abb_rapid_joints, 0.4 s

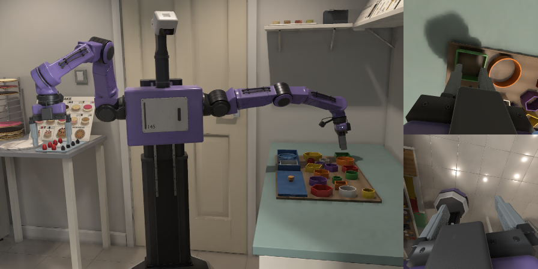R joints 152 -3 -27 85 40 -85 -3, 521 -389 1064, 0 0 -100, 0 -100 0, 94. L joints 150 78 -101 35 72 -78 -17, 10 887 856, 6 16 -99, 95 -32 0, 35. Torso joints 691. Camera 1881 -90 1344, -97 14 -20, 14 99 -2
T_ROB_R: MoveAbsJ [152.3,-3.0,-26.5,85.0,39.8,-84.9,-3.0], vmax, fine, tool0;
T_ROB_R: g_MoveTo 94.0;
T_ROB_L: MoveAbsJ [149.8,78.5,-101.2,35.4,71.8,-77.7,-16.8], vmax, fine, tool0;
T_ROB_L: g_MoveTo 35.0;
Set_torso [691.3];

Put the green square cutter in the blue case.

T_ROB_L: MoveAbsJ [148.7,82.1,-96.9,32.7,67.9,-74.6,-16.3], vmax, fine, tool0;
